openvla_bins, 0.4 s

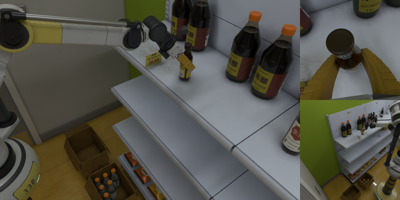R 160 -153 1060, 56 37 74, 45 61 -65, 49. Camera 1946, 0 -73 -68

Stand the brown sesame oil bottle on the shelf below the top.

122 120 117 128 128 128 89
